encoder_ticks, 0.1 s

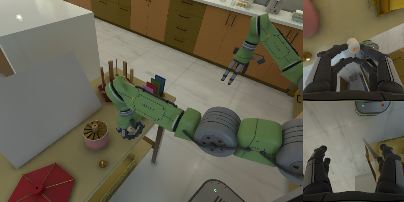R joints 10 -35 91 58 116 153 16, 434 -259 1009, 0 0 -100, 0 100 0, 126, tips 18 -74 147, 18 74 147, -18 74 147, -18 -74 147. L joints 17 13 45 34 51 -122 106, 549 304 874, -7 -18 -98, -17 -97 19, 25, tips 18 21 146, 18 -20 146, -18 -7 143, -18 7 143. Torso joints 782. Base. Camera 221 578 1480, 48 -54 -69, -67 -73 10
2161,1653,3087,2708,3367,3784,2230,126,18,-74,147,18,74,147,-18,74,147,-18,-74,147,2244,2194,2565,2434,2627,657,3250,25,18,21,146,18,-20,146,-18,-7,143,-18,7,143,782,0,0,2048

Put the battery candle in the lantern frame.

2161,1653,3086,2708,3368,3784,2231,126,18,-74,147,18,74,147,-18,74,147,-18,-74,147,2230,2114,2684,2445,2683,574,3323,11,18,16,145,18,-13,144,-18,-14,144,-18,14,145,782,0,0,2048
